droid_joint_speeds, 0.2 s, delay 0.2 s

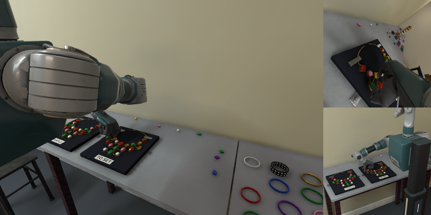R joints 71 -13 -103 71 73 -115 161, 403 133 34, -18 -5 -98, 23 -97 1, 15, tips 18 25 106, 17 68 107, 6 43 71, -10 40 63, -22 40 56. Torso joints 721. Base. Camera -107 -435 491, 82 43 -39, 45 -89 -3

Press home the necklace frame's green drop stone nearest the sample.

[-0.05, -0.01, -0.03, -0.05, -0.04, 0.04, -0.01, 0.84, 0.000, 0.000, 0.000, 0.000, 0.000, 0.000, 0.000, 0.000, 0.000, 0.000, 0.001, 0.008, 0.000, -0.002, 0.010, 0.000, 0.000, 0.000, 0.00]
